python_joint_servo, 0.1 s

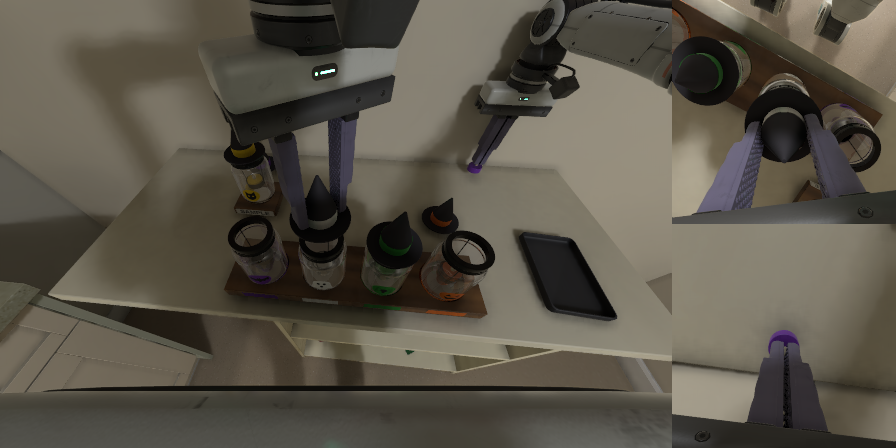R joints 104 30 -118 40 114 -87 12, 623 -363 965, 0 0 -100, 9 100 0, 3. L joints 133 17 -99 104 131 -86 114, 330 20 1103, 0 0 -100, -53 85 1, 42. Torso joints 346. Base. Head 0 52. Camera 145 0 1308, 61 0 -79, 0 -100 0
right.servo_j([1.822, 0.516, -2.052, 0.693, 1.983, -1.517, 0.205])
right.gripper.move(0.003)
left.servo_j([2.315, 0.302, -1.729, 1.821, 2.282, -1.495, 1.984])
left.gripper.move(0.042)
torso.move(0.346)
base.move(0.000, 0.000, 0.000)
head.move(0.000, 0.909)

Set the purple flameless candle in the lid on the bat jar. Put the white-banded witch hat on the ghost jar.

right.servo_j([1.822, 0.517, -2.052, 0.695, 1.983, -1.517, 0.205])
right.gripper.move(0.000)
left.servo_j([2.265, 0.303, -1.766, 1.888, 2.218, -1.419, 2.020])
left.gripper.move(0.039)
head.move(-0.002, 0.907)
